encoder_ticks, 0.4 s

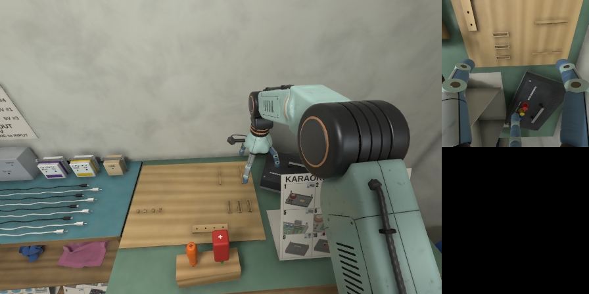R joints -7 41 71 -1 62 37, 601 76 200, 0 0 -100, 87 -50 0, 142, tips 0 -82 147, 71 41 147, -71 41 146. Torso joints 301. Base. Camera 55 209 762, 75 -1 -66, -2 -100 0
1966,2511,2856,2037,2758,2474,142,0,-82,147,71,41,147,-71,41,146,301,0,0,2048

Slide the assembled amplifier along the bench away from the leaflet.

done
